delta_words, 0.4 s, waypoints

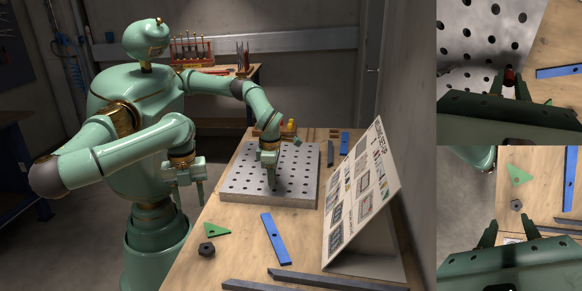R -127 505 747, 1 100 0, 100 -1 7, 50. L 117 592 966, 1 100 1, -27 1 -96, 23. Base. Camera 674, -4 42 91, 99 10 0

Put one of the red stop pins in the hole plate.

R right 0 L right 1 away 1 close 9 B500500500
